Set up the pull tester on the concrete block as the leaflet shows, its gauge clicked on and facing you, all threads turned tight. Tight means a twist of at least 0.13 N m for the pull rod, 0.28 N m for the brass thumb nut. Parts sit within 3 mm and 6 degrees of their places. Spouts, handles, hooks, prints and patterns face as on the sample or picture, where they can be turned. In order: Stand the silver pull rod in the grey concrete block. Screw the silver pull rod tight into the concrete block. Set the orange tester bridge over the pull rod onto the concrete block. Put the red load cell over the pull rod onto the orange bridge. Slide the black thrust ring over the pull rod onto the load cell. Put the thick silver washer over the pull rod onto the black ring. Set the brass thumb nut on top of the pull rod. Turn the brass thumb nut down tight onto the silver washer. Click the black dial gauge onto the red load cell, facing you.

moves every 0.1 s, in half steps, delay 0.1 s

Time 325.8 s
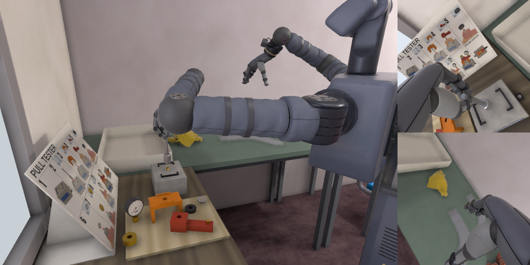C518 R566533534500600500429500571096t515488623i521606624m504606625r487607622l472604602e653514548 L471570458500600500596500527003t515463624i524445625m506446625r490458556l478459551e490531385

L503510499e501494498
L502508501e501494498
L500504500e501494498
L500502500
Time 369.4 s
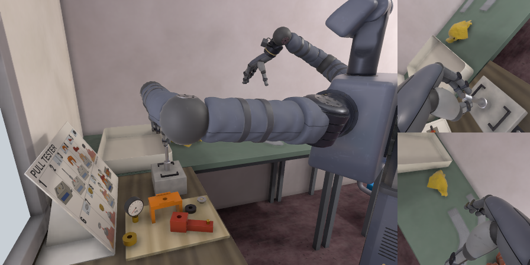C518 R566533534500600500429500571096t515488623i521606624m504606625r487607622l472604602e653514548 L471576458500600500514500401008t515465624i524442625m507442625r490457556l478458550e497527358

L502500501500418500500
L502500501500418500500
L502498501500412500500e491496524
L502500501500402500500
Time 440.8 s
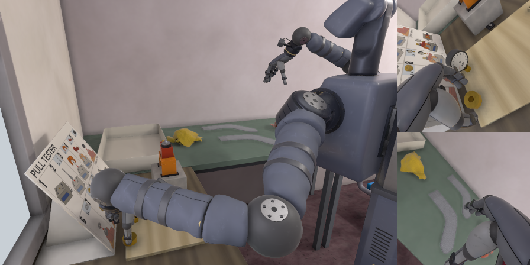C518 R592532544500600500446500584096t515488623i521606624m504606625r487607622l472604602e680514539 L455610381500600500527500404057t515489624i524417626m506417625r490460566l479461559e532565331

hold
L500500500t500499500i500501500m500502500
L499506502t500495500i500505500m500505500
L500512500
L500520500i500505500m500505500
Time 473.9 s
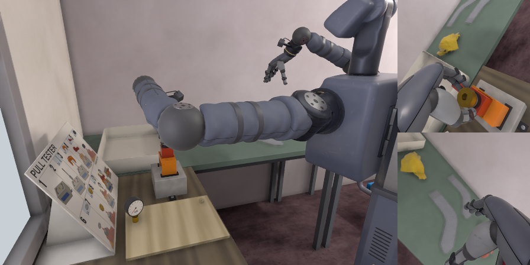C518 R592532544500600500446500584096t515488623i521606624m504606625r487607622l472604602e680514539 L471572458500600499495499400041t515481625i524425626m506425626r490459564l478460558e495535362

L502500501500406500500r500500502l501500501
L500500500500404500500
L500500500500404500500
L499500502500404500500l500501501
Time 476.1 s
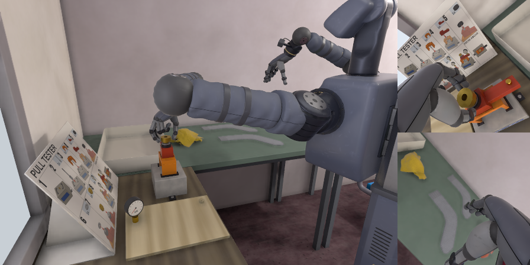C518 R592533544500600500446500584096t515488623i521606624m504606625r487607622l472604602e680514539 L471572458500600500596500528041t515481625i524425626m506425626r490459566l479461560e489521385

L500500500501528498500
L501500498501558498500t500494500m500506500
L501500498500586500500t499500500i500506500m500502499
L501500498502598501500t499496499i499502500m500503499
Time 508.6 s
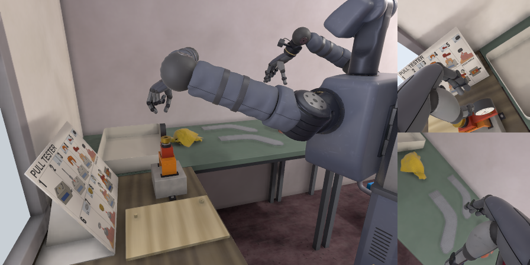C518 R592533544500600500446500584096t515488623i521606624m504606625r487607622l472604602e680514539 L464550478495600505595503532023t515472625i524434626m506434625r490460566l479461559e490510403

hold
hold
hold
hold
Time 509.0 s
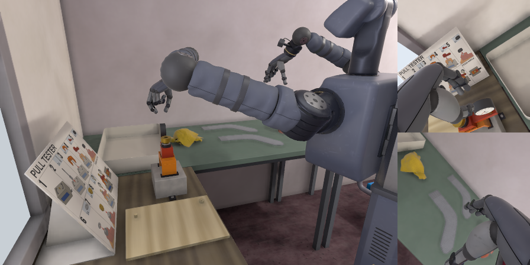C518 R592533544500600500446500584096t515488623i521606624m504606625r487607622l472604602e680514539 L464550478495600505595503532023t515472625i524434626m506434625r490460566l479461559e490510403

done
